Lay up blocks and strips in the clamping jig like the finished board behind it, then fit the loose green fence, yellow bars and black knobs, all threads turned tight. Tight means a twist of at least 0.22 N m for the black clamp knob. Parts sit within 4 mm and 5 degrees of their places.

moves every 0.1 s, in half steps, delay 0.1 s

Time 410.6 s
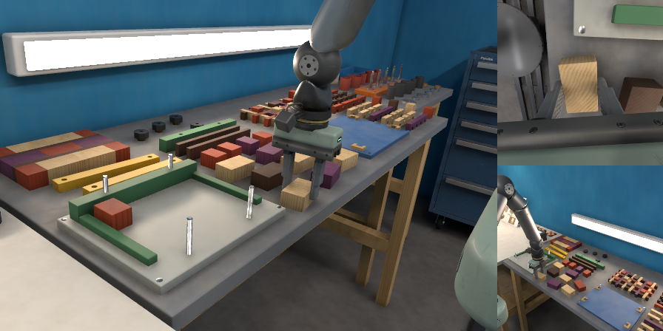C522 R529581423500600500413500550043e565441403

R481456493
R457434483500502500500
R431438473500504500500
R414460467500506500500
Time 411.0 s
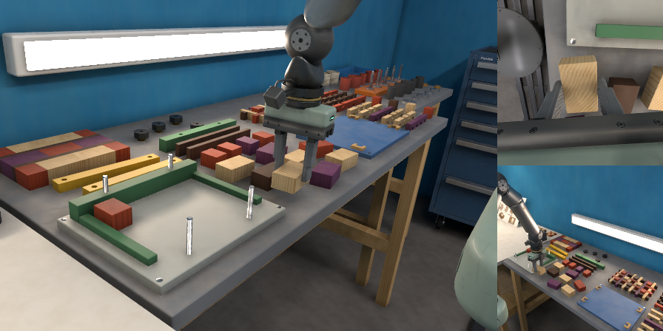C522 R522569420500600500414500551043e569438398

R404482464500506500500e457520474
R400494462500504500500e447528476
R400500464500506500500e445534480
R401502465499506502500
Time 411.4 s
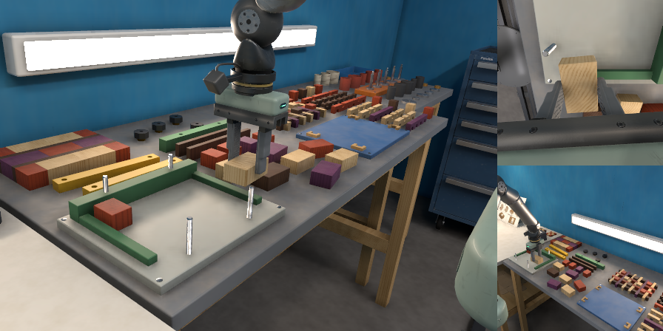C522 R501566412501600500416500554043e561441392

R402500463499506502500
R402500463500506500500
R404500464500506500500
R406500465501504503500
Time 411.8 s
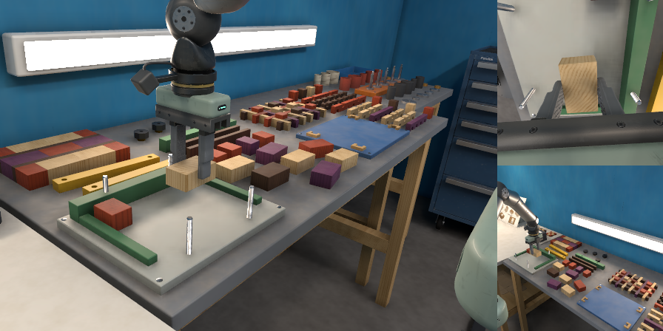C522 R479566404501600500419501558043e549450388

R423504471501504503500
R450510480
R476508490
hold
